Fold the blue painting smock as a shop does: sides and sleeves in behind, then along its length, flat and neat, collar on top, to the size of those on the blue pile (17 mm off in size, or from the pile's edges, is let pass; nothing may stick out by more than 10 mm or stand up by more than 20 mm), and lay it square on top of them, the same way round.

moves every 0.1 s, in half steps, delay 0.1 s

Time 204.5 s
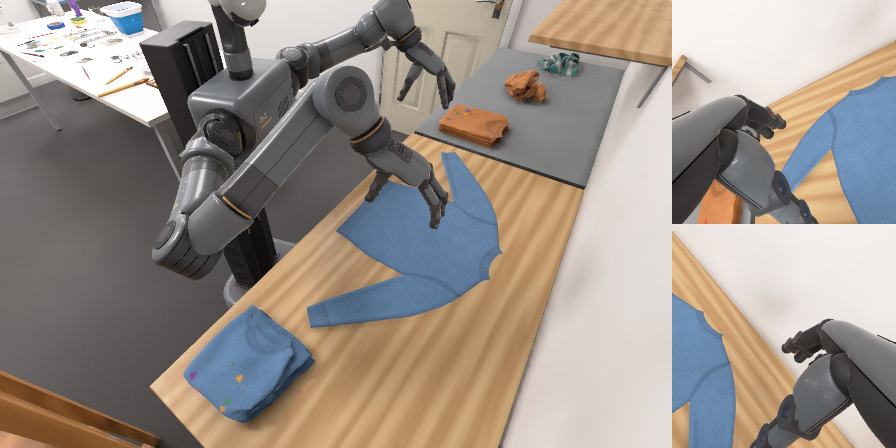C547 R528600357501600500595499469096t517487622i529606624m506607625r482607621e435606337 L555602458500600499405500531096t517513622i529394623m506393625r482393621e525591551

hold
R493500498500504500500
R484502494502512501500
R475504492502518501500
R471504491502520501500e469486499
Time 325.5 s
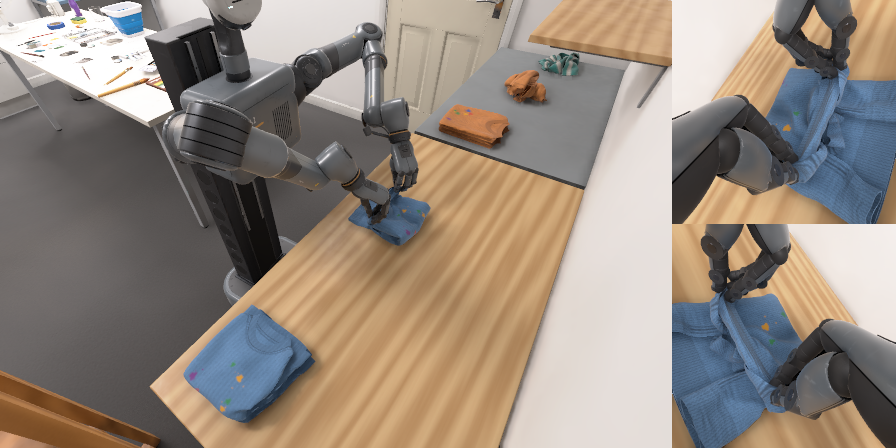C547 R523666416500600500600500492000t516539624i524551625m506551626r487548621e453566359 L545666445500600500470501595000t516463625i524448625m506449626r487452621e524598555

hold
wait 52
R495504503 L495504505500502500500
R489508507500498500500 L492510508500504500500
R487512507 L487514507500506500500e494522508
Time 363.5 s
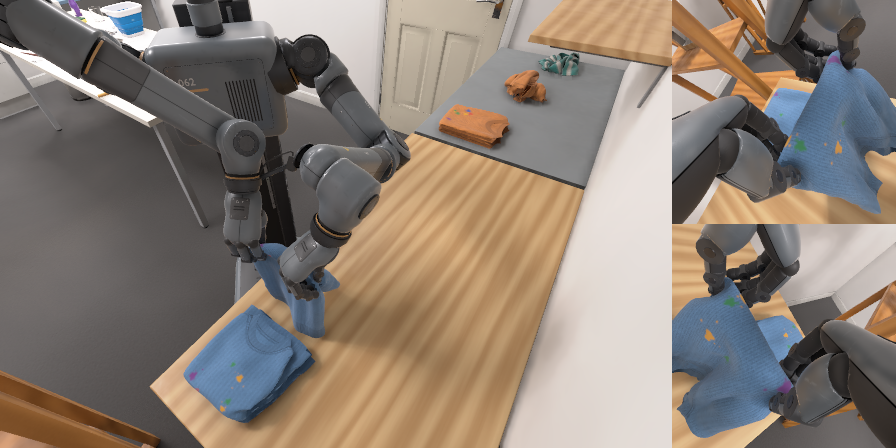C547 R459629354501599514488514402007t515532624i524557625m506555626r487549621e386527381 L485629335513599506591486539005t519465623i525440625m506446626r487451621e528615415

hold
hold
hold
hold
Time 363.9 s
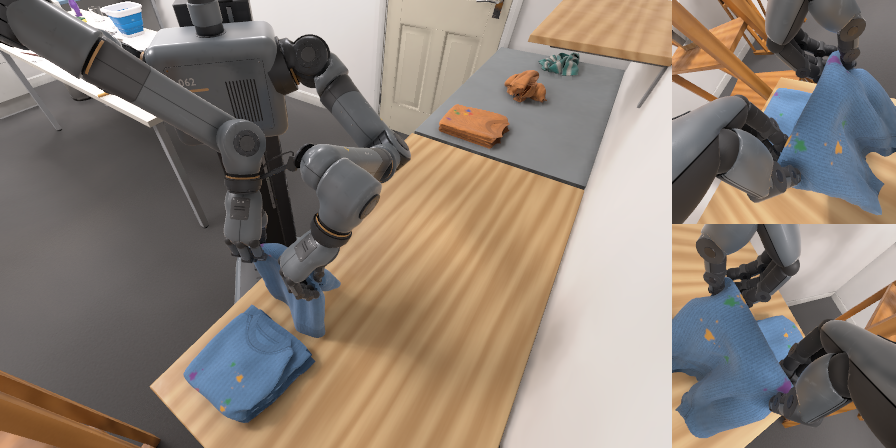C547 R459629354501599514488514402007t515532624i524557625m506555626r487549621e386527381 L485629335513599506591486539005t519465623i525440625m506446626r487451621e528615415

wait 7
R502500501 L502500501 B500500499
R504500501 L505500503 B500500496
R504498501500498500500 L507500502500498500500 B500500493
R505498503 L507498502 B500500490
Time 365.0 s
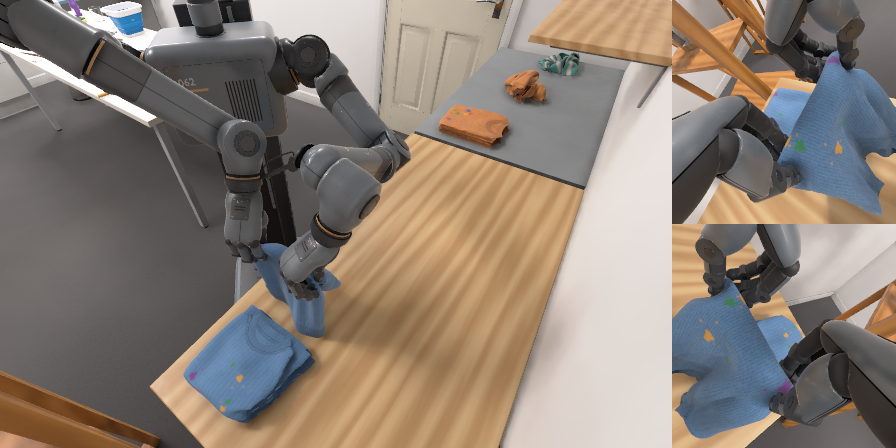C547 R459629353501599514488514402007t515532624i524557625m506555626r487549621e386527381 L485629335513599506591486539005t519465623i525440625m506446626r487451621e528615415

R507500504500498500500 L509498504500498500500 B500500488
R512500505500498500500 L514500507500498500500 B500500487
R515500505500496500500 L519500510500496500500 B500500485
R520500506500494500500 L525500510500494500500 B500500483
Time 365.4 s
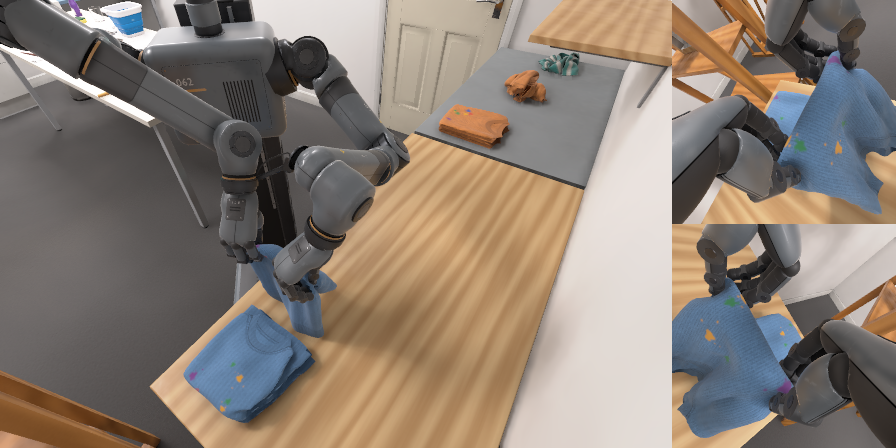C547 R456629353501599514486514402007t515532624i524557625m506555626r487549621e384527383 L482629334513599505592486537005t519465623i525440625m506447626r487451621e527616412

R522500507500494500500 L528498512500494500500 B500500481
R525500508500494500500 L528498512500494500500 B500500480
R527498510500494498500 L532500515502494500500 B500500479
R529498509500494498500 L537500516500494500500 B500500478
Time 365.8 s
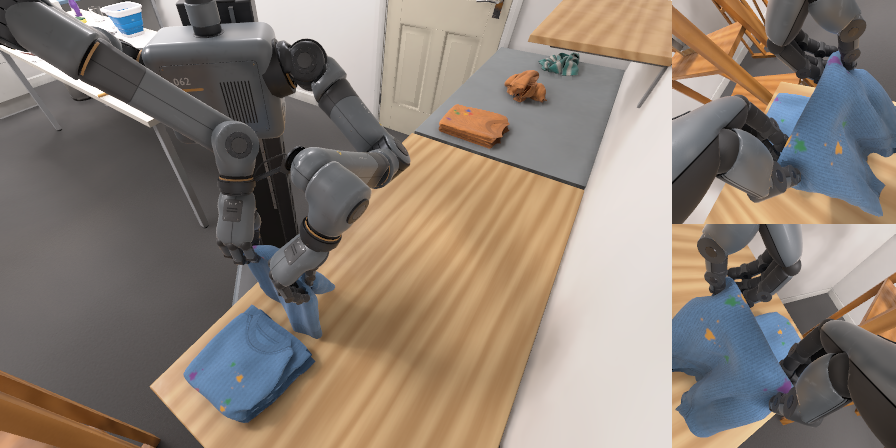C547 R455629353502599514485514402007t515532624i524557625m506555626r487549621e382529385 L481629333513599505592486536005t519465623i525440625m506447626r487451621e527617410

R531500509500492500500 L539500515500492500500 B500500478
R533500510500492500500e525502502 L539498517500492500500 B500500477
R535498510500492500500e526502504 L541498517500492500500 B500500477
R535498510500490500500e523504501 L541500517502490500500 B500500477
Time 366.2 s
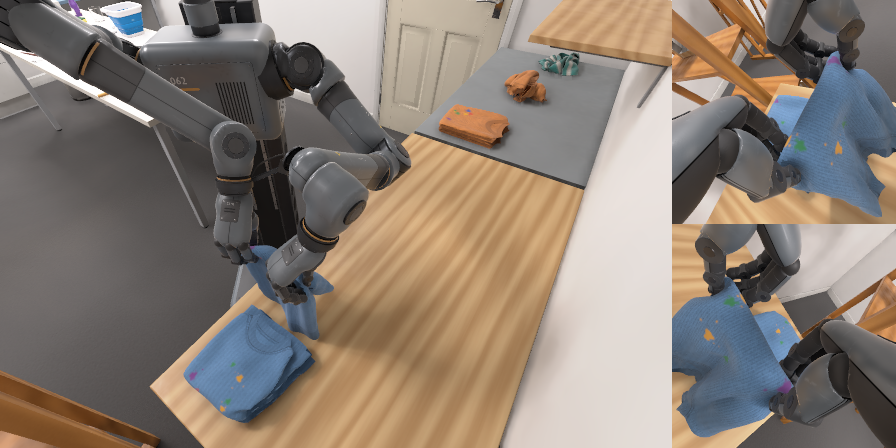C547 R454629352502599514484514402007t515532624i524557625m506555626r487549621e381530388 L480629333513599505593486535005t519465623i525440625m506447626r487451621e528617409

R535500510500490500500e520506499 L541500517502490500500 B500500478
R533500510500492498500e520506499 L541500517500492500500 B500500478
R533500510500492498500 L541500517500492500500 B500500479
R533498510500492500500 L541498517500492500500 B500500480
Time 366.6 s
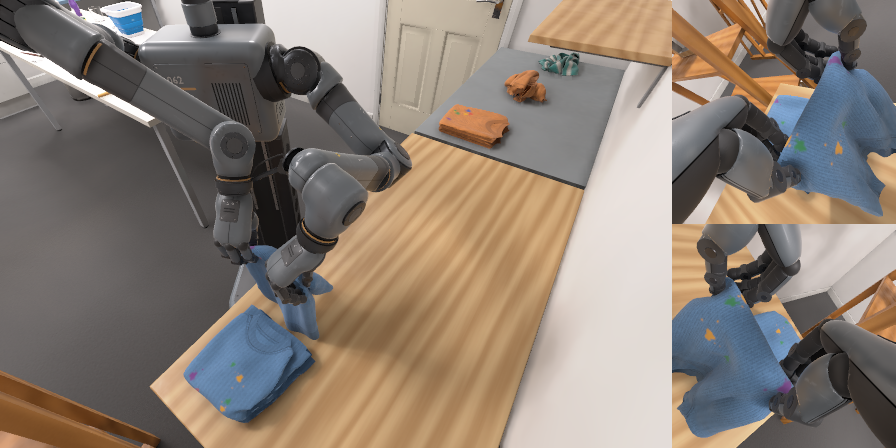C547 R454629352502599514484514402007t515532624i524557625m506555626r487549621e381531391 L480629332513599505592486536005t519465623i525440625m506447626r487451621e528618409

R533500509500492500500 L537500518500492500500 B500500481
R531500509500492500500 L537500516502492500500 B500500483
R529500508500494500500 L534500512502494500500 B500500485
R527498508500494500500 L532498513500494500500 B500500487
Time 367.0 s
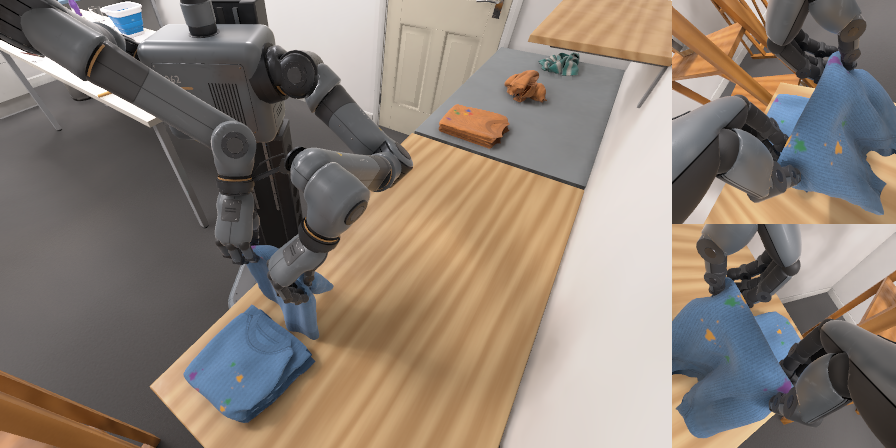C547 R455629352502599514485514402007t515532624i524557625m506555626r487549621e381533393 L481629333513599505592486536005t519465623i525440625m506447626r487451621e529618409

R523498509500494500500 L528498512500494500500 B500500489
R520500507500494498500 L525500510500494500500 B500500491
R516500506 L521500509 B500500493
R513500503500498500500 L516500506500498498500 B500500496
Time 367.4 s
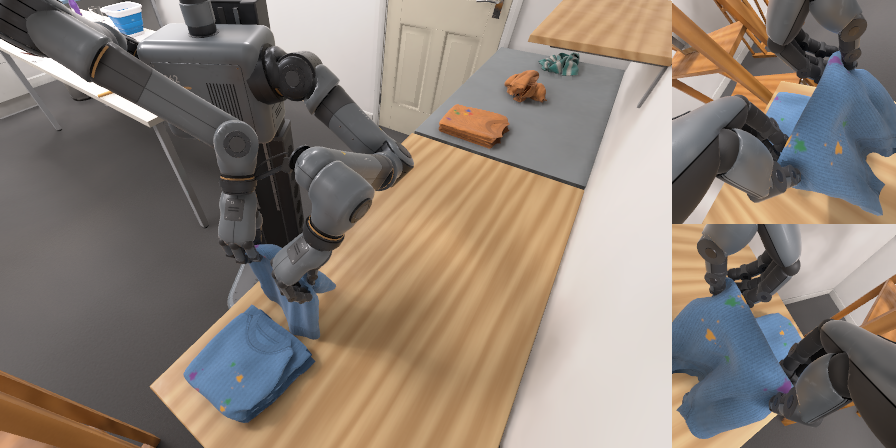C547 R456629353502599514486514402007t515532624i524557625m506555626r487549621e381534394 L482629334513599505592486537005t519465623i525440625m506447626r487451621e529619410

R511500502500498500500 L514500505500498498500
R509500504500496500500e509496504 L512498505502498500500
R507498504 L507498504502498501500
L505500503500498500500
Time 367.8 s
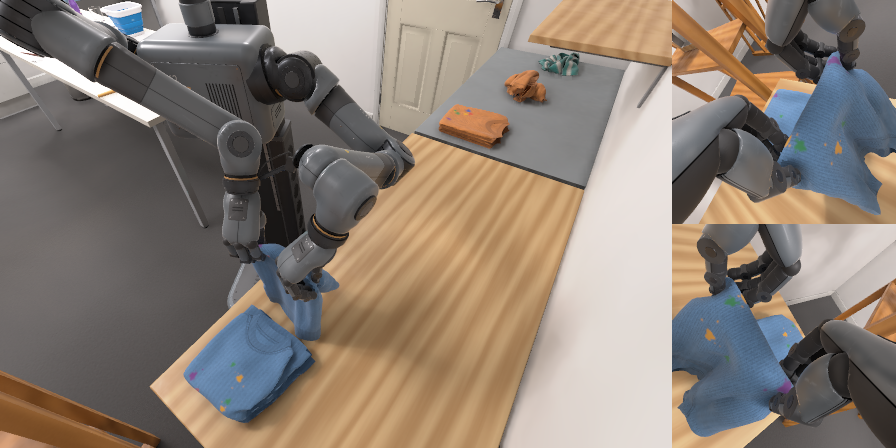C547 R458629353501599514488514402007t515532624i524557625m506555626r487549621e383534394 L484628335513599506591486538005t519465623i525440625m506447626r487451621e530618411

hold
hold
hold
hold
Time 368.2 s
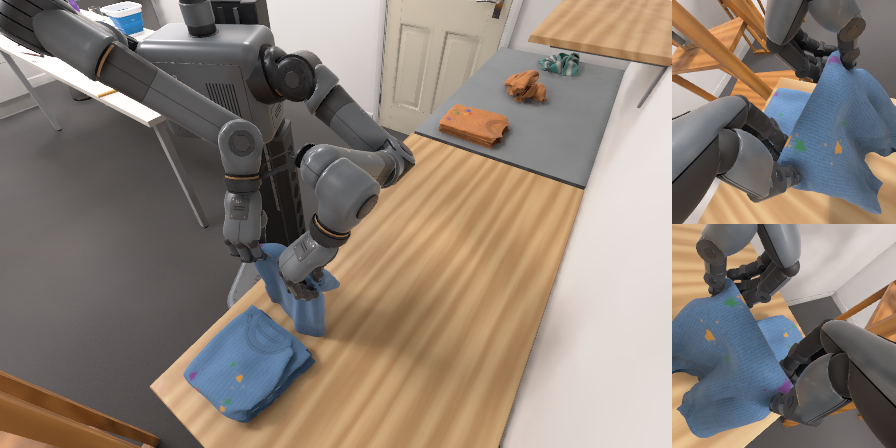C547 R458628353501599514488514402007t515532624i524557625m506555626r487549621e383534394 L485629335513599506591486539005t519465623i525440625m506447626r487451621e530618412

hold
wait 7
L498500500
R498502499 L498502499
R494506493 L496506493
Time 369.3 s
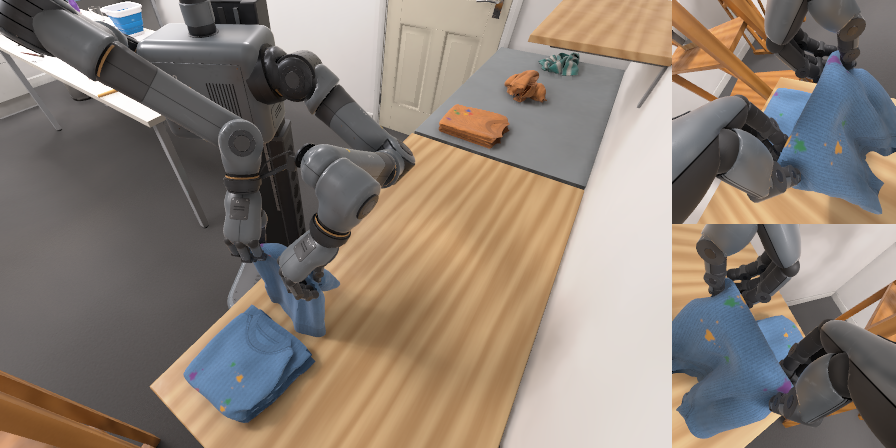C547 R458628353501599514488514402007t515532624i524557625m506555626r487549621e383534394 L485629335513599506591486539005t519465623i525440625m506447626r487451621e530618412

R491512488 L494510485
R490516484 L489514480500502502500
R489518480500502500500 L489518478
R486520477 L486520477
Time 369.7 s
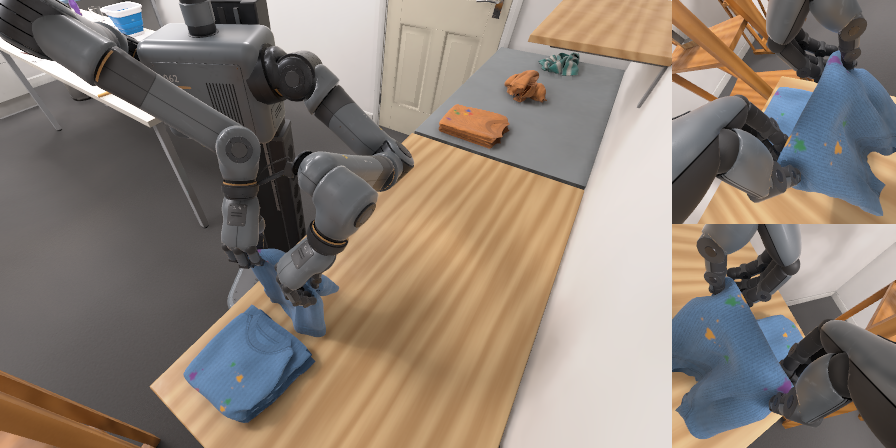C547 R457631350501599514488514402007t515532624i524557625m506555626r487549621e383536393 L483631331513599506591486538005t519465623i525440625m506447626r487451621e528619409

R484520475 L484520475
R479522474 L481520472498502499500
R477522471500502498500 L478520470
R474522469502502500500 L476520467500502498500
